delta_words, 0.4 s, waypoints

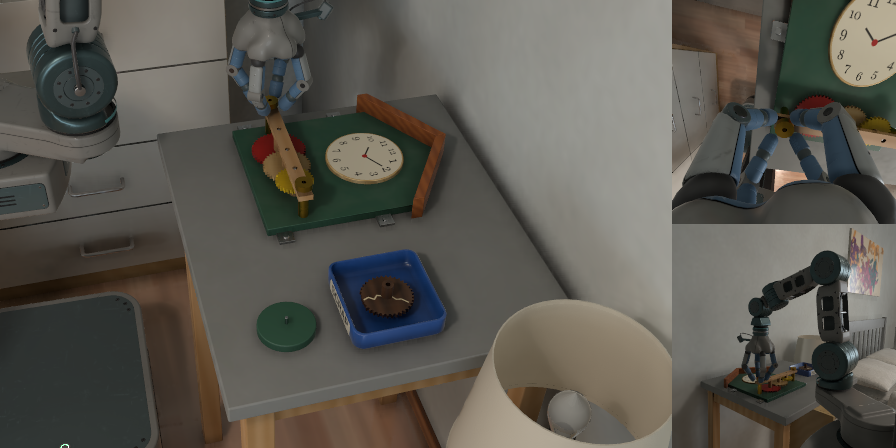R -73 868 1248, 0 100 0, -30 0 -95, 31, tips 0 -25 158, 25 0 157, 0 24 158, -25 0 157. Base. Camera 937, 3 67 74, 100 -4 0

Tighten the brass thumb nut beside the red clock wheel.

R near 1 ccw 55 open 3t500499500i501500500m500502500r499500500 B500500500
